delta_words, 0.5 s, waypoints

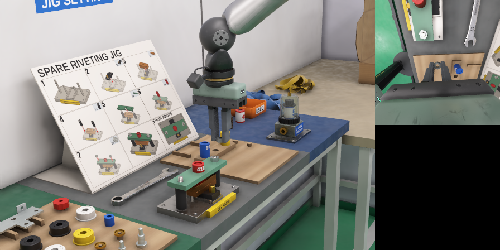R 57 396 1155, 0 100 0, -85 0 53, 16. Camera 495, -1 30 95, 100 4 0

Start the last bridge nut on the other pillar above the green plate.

R left 36 up 12 near 74 ccw 56 close 16
